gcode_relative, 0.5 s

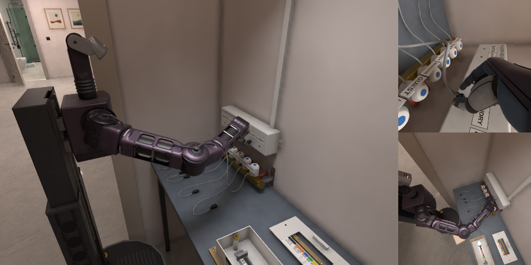R 664 -124 228, 64 1 -77, -1 100 0, 8, tips 13 25 105, 13 54 105, 6 36 61, -8 34 55, -18 33 48. Base. Camera 85 -904 746, 37 82 -44, 91 -42 -2

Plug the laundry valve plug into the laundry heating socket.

G91 G1 X0.0 Y0.0 Z0.0 A0.0 B0.0 C0.0 S0.0
M100 (thumb) -0.8 5.2 -0.9
M100 (index) 1.0 -8.5 0.2
M100 (middle) 0.0 1.0 0.4
M100 (little) 0.1 0.1 1.3
